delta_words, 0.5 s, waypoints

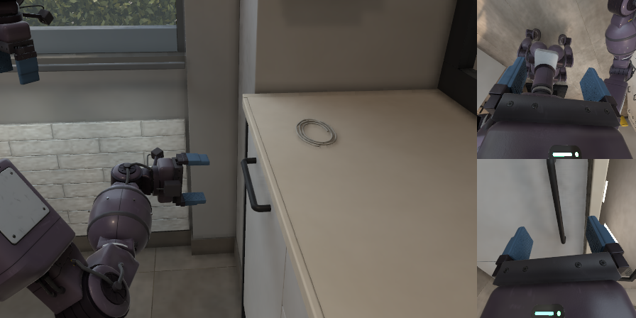R -80 573 959, 96 10 26, 10 -99 2, 94. L -459 309 944, 0 100 0, 78 0 -62, 94. Camera 1372, 1 47 88, 100 -1 0

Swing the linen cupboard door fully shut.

R left 7 up 1 ccw 1 L right 0
